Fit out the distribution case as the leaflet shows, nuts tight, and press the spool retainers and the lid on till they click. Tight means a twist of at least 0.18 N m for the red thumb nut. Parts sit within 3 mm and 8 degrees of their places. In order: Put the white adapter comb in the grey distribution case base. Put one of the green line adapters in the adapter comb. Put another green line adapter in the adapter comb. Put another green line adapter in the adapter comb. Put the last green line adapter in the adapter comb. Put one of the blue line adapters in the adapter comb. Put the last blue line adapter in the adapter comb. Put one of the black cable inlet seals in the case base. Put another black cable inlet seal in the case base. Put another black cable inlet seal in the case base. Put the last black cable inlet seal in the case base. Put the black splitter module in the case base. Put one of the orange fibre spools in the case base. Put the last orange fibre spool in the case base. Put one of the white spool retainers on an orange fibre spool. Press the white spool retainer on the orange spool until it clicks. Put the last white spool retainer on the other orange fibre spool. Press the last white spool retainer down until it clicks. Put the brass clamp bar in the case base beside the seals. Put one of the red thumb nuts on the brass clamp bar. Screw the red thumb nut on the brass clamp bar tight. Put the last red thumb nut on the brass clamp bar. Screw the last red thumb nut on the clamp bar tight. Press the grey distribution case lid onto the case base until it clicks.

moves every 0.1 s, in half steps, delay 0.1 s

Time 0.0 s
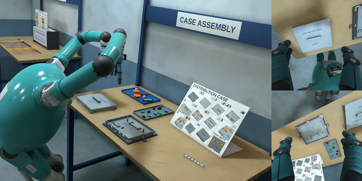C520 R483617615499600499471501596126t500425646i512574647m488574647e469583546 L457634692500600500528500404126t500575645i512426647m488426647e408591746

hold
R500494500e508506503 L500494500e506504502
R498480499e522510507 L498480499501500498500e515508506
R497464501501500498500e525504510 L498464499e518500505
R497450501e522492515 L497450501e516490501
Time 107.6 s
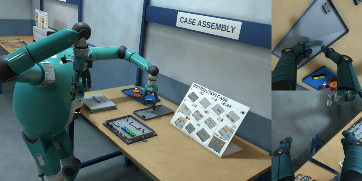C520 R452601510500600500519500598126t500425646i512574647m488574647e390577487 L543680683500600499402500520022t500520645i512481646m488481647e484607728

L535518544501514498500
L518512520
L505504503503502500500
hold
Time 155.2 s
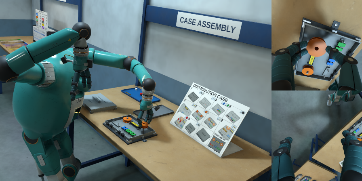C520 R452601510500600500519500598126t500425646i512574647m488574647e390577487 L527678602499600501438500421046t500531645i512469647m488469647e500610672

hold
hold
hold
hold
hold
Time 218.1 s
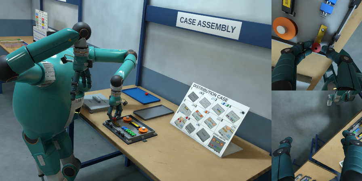C520 R452601510500600500519500598126t500425646i512574647m488574647e390577487 L483683622500600500460500408025t500521646i512479647m488480647e499605693

L502500501500396500500e499506502
L503500500500396500500
L501500498500394500500
L500500500500396500500
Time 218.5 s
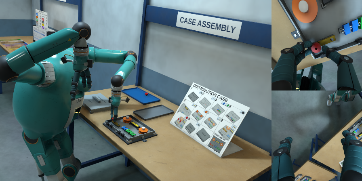C520 R452600510500600500519500598126t500425646i512574647m488574647e390577487 L483683622499600500536500407025t500521646i512479647m488480647e499607694

L500500503501396498500e499506502
L500500503501396498500
L500500500500396500500
L500502500499394502500
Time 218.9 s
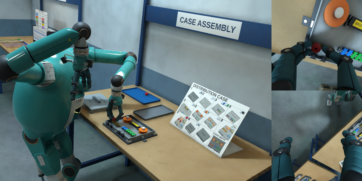C520 R452601510500600500519500598126t500425646i512574647m488574647e389577487 L483683622500600500591500459025t500521646i512479647m488480647e499609695

L502500501500396500500e499508504
L500500503500394500500
L499500502500396500500
L499500502500396500500
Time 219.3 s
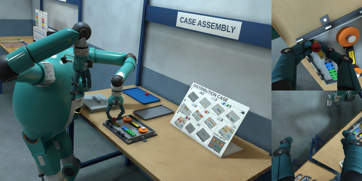C520 R452601510500600500519500598126t500425646i512574647m488574647e390577487 L483683623499600500593501536025t500521646i512479647m488480647e499612696

L500500500500402500500e499506502
L500500500500438500500
L500500500500478500500
hold
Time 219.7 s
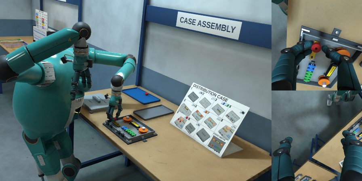C520 R452600510500600500519500598126t500425646i512574647m488574647e389577487 L483683623500600500560500580025t500521646i512479647m488480647e498613696

hold
Lt500495500i500505500m500505500
Lt500494500i500506500m500506500
Li500506500
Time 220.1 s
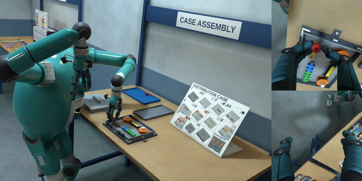C520 R452601510500600500519500598126t500425646i512574647m488574647e389577487 L483683623500600500560500580022t500520646i512481647m488482647e498613696

Lt500500499i500502499
Lt500495498i500504498m500503498
Lt500492497i500506498m500505498
L500500500500502500500t500490497i500507498m500506498
L500500500500516500500m500506498
L500500500500534500500
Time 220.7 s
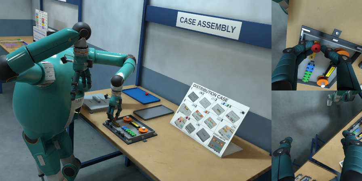C520 R452601510500600500519500598126t500425646i512574647m488574647e389577487 L483683623500600500561500579017t500518646i512483647m488484647e498613696

L501500498500564500500
L501500498500590500500
L501500498500602500500
L501500498500606500500e503484495
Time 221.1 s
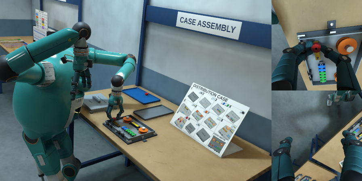C520 R452601510500600500519500598126t500425646i512574647m488574647e389577487 L483683623499600500593501537017t500518646i512483647m488484647e499612696

L500500497500606500500
L498500499500604500500
L498500499500604500500
L498500499500606500500e501486496
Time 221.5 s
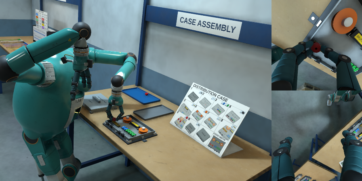C520 R452601510500600500519500598126t500425646i512574647m488574647e390577487 L483683622499600500588501452017t500518646i512483647m488484647e499609694

L498500499500606500500
L498500499500604500500
L498500499500606500500
L498500499500606500500e501486496
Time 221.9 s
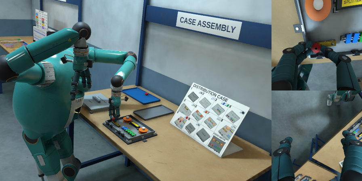C520 R452601510500600500519500598126t500425646i512574647m488574647e389577487 L483683622500600500527501404017t500517646i512483647m488484647e499607693

L498500499500604500500
L500500500500606500500
L500500500500606500500
L499500502500606500500
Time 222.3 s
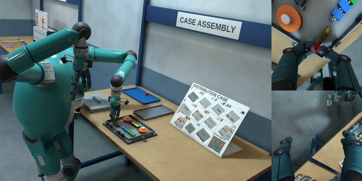C520 R452601510500600500519500598126t500425646i512574647m488574647e389577487 L483683622500600501459501409017t500517646i512483647m488484647e499605693

L499500502500604500500e501486498
L500500500500604500500
L500500500500604500500
L500500500500606500500
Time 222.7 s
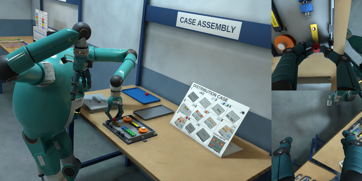C520 R452601510500600500519500598126t500425646i512574647m488574647e390577487 L483683622500600500407501464017t500517646i512483647m488484647e499603692

L500500500500604500500
L500500500500604500500e500486497
L502500501500606500500
L502500501502606501500
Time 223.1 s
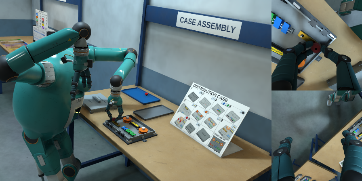C520 R452600510500600500519500598126t500425646i512574647m488574647e389577487 L483683623501600500408501540017t500517646i512483647m488484647e499601692

L500500500502606501500
L500500500500606500500
L501500498500606500500
L501500498500598500500e501488496
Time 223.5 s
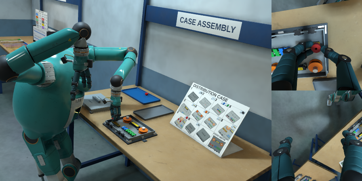C520 R452601510500600500519500598126t500425646i512574647m488574647e389577487 L483683623500600500464500593017t500517646i512483647m488484647e499600692

L501500498500562500500
L500500500500524500500
hold
hold
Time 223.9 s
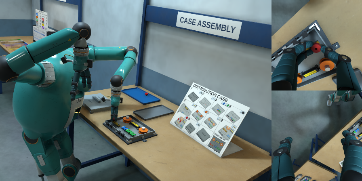C520 R452601510500600500519500598126t500425646i512574647m488574647e390577487 L483683623500600500501500600017t500518646i512483647m488484647e499598692

hold
hold
L498500499
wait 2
L498500499500498500500t500496498i500504498m500502499
L498500499500494500500t500499500i500501500m500501500
L498500499500482500500t500501500i500498500m500498500
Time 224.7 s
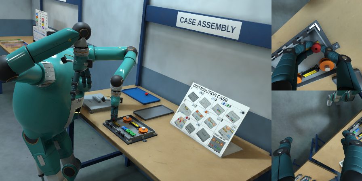C520 R452601510500600500519500598126t500425646i512574647m488574647e390577487 L483683623500600500499500600018t500518646i512483647m488484647e499598692

L498500499500464500500t500502500i500497500m500497500
L498500499500436500500t500503500i500495500m500496500
L498500499500410500500
L500500500500398500500e500504500
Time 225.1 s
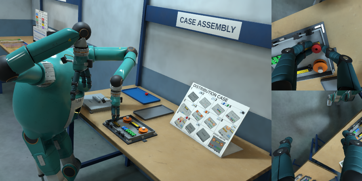C520 R452601510500600500519500598126t500425646i512574647m488574647e390577487 L483683623500600500455500589025t500522646i512479647m488480647e499600692

L500500500500394500500i500499500m500499500
L500500500500394500500i500501500
L498500499500396500500
L501500498500396500500
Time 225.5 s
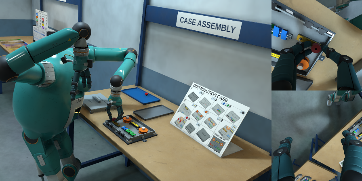C520 R452601510500600500519500598126t500425646i512574647m488574647e390577487 L482683623500600500408500540026t500522646i512478647m488480647e500601692

L501500498500396500500e500504500
L501500498500396500500
L500500500500396500500
L500500500500394500500
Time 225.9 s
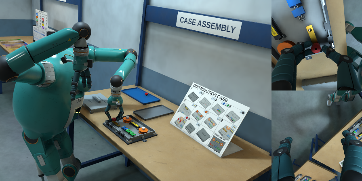C520 R452601510500600500519500598126t500425646i512574647m488574647e390577487 L483683622500600500411500455026t500522646i512479647m488480647e500603692

L500500500500396500500
L501500498498394499500e500504500
L501502498501394498500
L501500498500396500500
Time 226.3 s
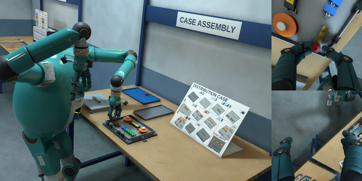C520 R452601510500600500519500598126t500425646i512574647m488574647e390577487 L483683622500600500459500409026t500522646i512479647m488480647e500605693

L500500500500396500500
L502500501500396500500
L502500501500396500500e498506503
L502500501500396500500
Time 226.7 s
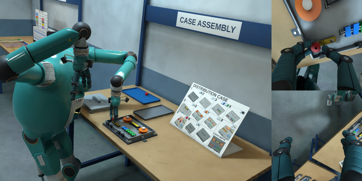C520 R452601510500600500519500598126t500425646i512574647m488574647e390577487 L483683622499600500535500406026t500522646i512479647m488480647e499607693

L502500501500396500500
L500502500500396500500
L502500501500396500500e500508503
L499500502500396500500
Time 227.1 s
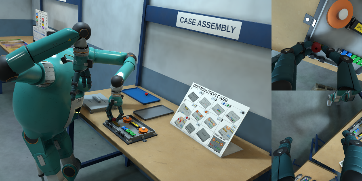C520 R452601510500600500519500598126t500425646i512574647m488574647e389577487 L483683622499600500591500458026t500522646i512479647m488480647e499610694

L499500502500394500500
L500498500500396500500
L500500500500396500500e498508503
L502500501500396500500
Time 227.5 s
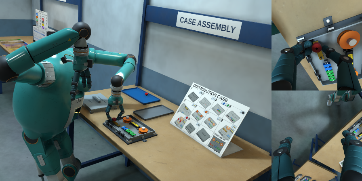C520 R452600510500600500519500598126t500425646i512574647m488574647e390577487 L483683622500600500590501544026t500522646i512479647m488480647e499612695

L499500502500402500500
L499502502500438500500
hold
hold
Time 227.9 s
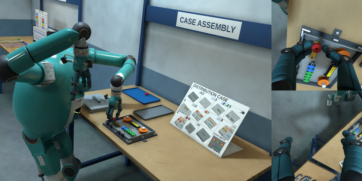C520 R452601510500600500519500598126t500425646i512574647m488574647e389577487 L483683623500600500560500580026t500522646i512479647m488480647e498614696

L500500500500500500500
hold
Lt500494500i500506500m500505500
Lt500493500m500506500
Lt500493499i500506499
Lt500499499m500506500
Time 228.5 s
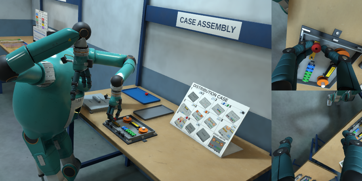C520 R452601510500600500519500598126t500425646i512574647m488574647e389577487 L483683623500600500560500580019t500520647i512483647m488484648e498614696

Lt500495498i500504499m500502499
Lt500491497i500506498m500505498
L500500500500502500500t500488496i500507498m500505497
L500500500500516500500
L498500499500534500500
L498500499500564500500e503486495
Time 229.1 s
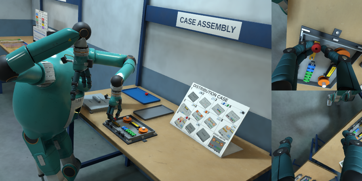C520 R452601510500600500519500598126t500425646i512574647m488574647e389577487 L483683623500600500564500577017t500518646i512484647m488485646e498614696

L500500497500590500500
L500500497500602500500
L500498497500606500500
L500500497500606500500
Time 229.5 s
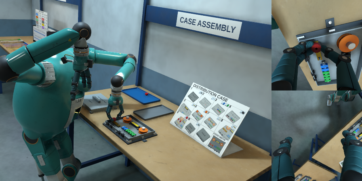C520 R452601510500600500519500598126t500425646i512574647m488574647e390577487 L483683623500600500598500517017t500518646i512484647m488485646e499611695

L500500497500604500500e502484494
L498500499500604500500
L498500499500604500500
L498500499500606500500i500508497
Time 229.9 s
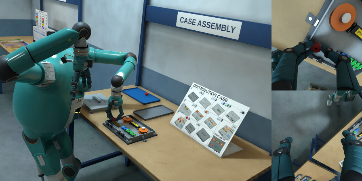C520 R452600510500600500519500598126t500425646i512574647m488574647e390577487 L483683622500600500587500451017t500518646i512483647m488484646e499609694

L498500499500606500500
L498500499500606500500e500484493
L498500499500606500500
L498500499500604500500
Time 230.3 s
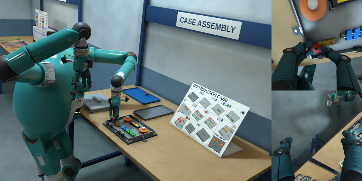C520 R452600510500600500519500598126t500425646i512574647m488574647e389577487 L483684622500600500517500401017t500518646i512483647m488484646e499606693

L498500499500604500500
L498500499500604500500
L498500499500606500500e501486496
L499500502500606500500
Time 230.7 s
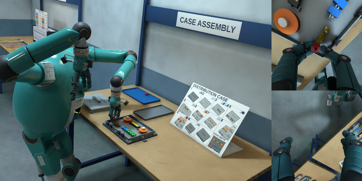C520 R452601510500600500519500598126t500425646i512574647m488574647e390577487 L483684622500600500451500413017t500517646i512483647m488484646e499605692

L500500500500606500500
L500500500500604500500
L500500500500604500500
L500500500500604500500e501486498
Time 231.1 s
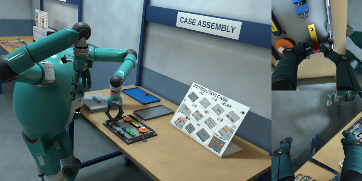C520 R452601510500600500519500598126t500425646i512574647m488574647e389577487 L482684622500600500404501473017t500517646i512483647m488483646e499603692

L500500500500606500500
L500500500500606500500
L501500498500604500500
L501500498502606501500
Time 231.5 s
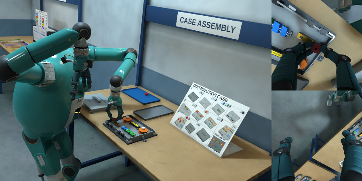C520 R452601510500600500519500598126t500425646i512574647m488574647e390577487 L483684623501600500418501557017t500517646i512483647m488484646e499600692

L501500498502606501500
L500500497500604500500e500488497
L500500497500598500500
L500500497500562500500
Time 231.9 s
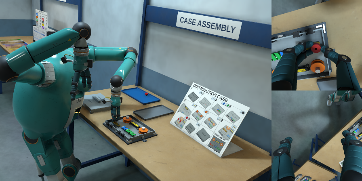C520 R452600510500600500519500598126t500425646i512574647m488574647e389577487 L483684623501600500482500598017t500518646i512483647m488484646e499598691

L500500497499522502500
hold
hold
L498500499500496500500t500493498i500507498m500504499
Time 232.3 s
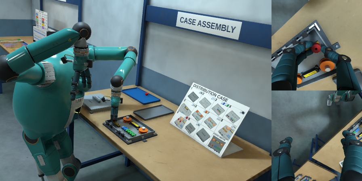C520 R452601510500600500519500598126t500425646i512574647m488574647e390577487 L483684623500600500501500600017t500518646i512483647m488484646e499598692

L498500499500492500500t500498499i500502499m500501499
L497500498500480500500t500501500i500499500m500499500
L497500498500464500500t500502500i500498500m500498500
L498500499500434500500t500503500i500496500m500497500
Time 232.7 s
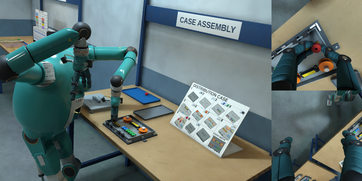C520 R452601510500600500519500598126t500425646i512574647m488574647e389577487 L483684623500600500494500600019t500519646i512483647m488483646e499599692

L498500499500406500500i500496500m500497500e500504500
L500500500500394500500
L500500500500392500500
L500502500500390500500
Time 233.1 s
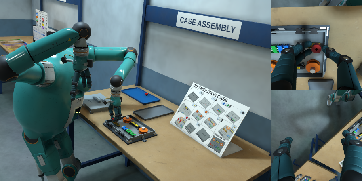C520 R452601510500600500519500598126t500425646i512574647m488574647e389577487 L483684623500600500430500571026t500522646i512479647m488480646e499601692

L498500499500392500500t500500499e501506498
L498500499500392500500
L500500497500392500500
L501500498500392500500
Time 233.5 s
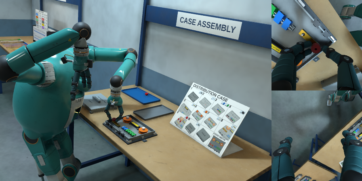C520 R452601510500600500519500598126t500425646i512574647m488574647e390577487 L482684622500600500400500508026t500522646i512479647m488480646e500602692

L501500498500392500500e499506502
L500500500500392500500
L500500500498392499500
L500502500500392500500
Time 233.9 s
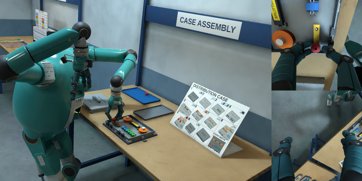C520 R452600510500600500519500598126t500425646i512574647m488574647e389577487 L483683622500600500425500434026t500522645i512479647m488480646e499604692

L503500500500392500500e502506501
L503500500500392500500i500501500
L502500501500392500500
L502498501500392500500
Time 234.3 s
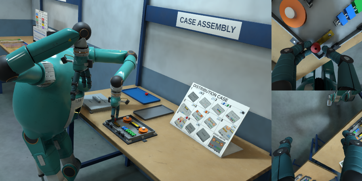C520 R452601510500600500519500598126t500425646i512574647m488574647e390577487 L483684622499600500507500400026t500522645i512479647m488480646e499607693

L500500500500392500500e499508502
L502502501500392500500
L502500501500392500500
L502500501500392500500
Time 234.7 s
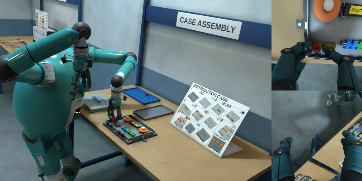C520 R452601510500600500519500598126t500425646i512574647m488574647e389577487 L483684622500600500577500436026t500522645i512480647m488480646e499609694

L500500500500392500500e500508500
L500500500500392500500
L499500502500392500500
L499500502500392500500
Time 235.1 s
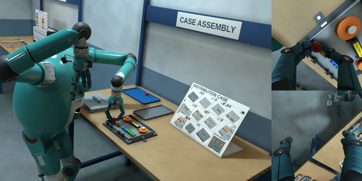C520 R452601510500600500519500598126t500425646i512574647m488574647e390577487 L483684622500600500600500501026t500522645i512480647m488480646e499611695

L499500502500398500500e499508502
L500500500500436500500
L500500500500478500500
hold
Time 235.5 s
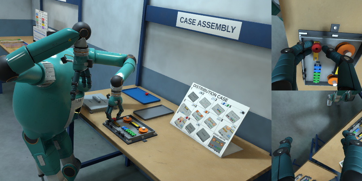C520 R452601510500600500519500598126t500425646i512574647m488574647e390577487 L483684623500600500577500564026t500522645i512480647m488480646e499613695

L500500500500500500500
hold
Lt500496500i500505500m500504500
Lt500495500i500506500
Lm500505500
Lt500501500m500505500
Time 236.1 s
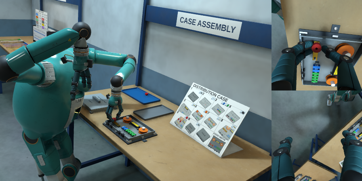C520 R452601510500600500519500598126t500425646i512574647m488574647e390577487 L483684623500600500576500565021t500520645i512482647m488482646e499613695

Lt500501500i500501499m500505500
Lm500505500
Lt500495498i500504498m500501499
Lt500490497i500508498m500504498
L502502501500502500500i500507498
L500500500500516500500t500491497i500508498m500505498
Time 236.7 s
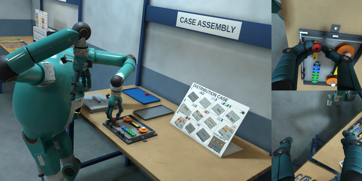C520 R452601510500600500519500598126t500425646i512574647m488574647e390577487 L483684623500600500576500565018t500519645i512484647m488485647e499613695

L500500500500534500500t500491497m500506498
L500500500500562500500i500509497
L500500500500588500500
L501500498500600500500t500490497
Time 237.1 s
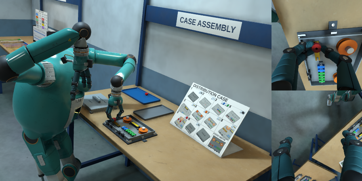C520 R452601510500600500519500598126t500425646i512574647m488574647e390577487 L483684623500600499591500542017t500518645i512484647m488486646e499612695

L501500498500602500500m500506497e502484494
L500500497500602500500i500509497m500507497
L500500497501602498500t500490496
L500500497500602500500t500489496i500510497
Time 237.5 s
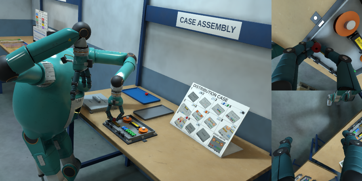C520 R452600510500600500519500598126t500425646i512574647m488574647e390577487 L483684622499600500595500469016t500518645i512484647m488486646e499610695

L500500497500602500500t500488495i500511496m500509497
L500500497500602500500i500512496e502484494
L498500499500604500500
L498500499500602500500
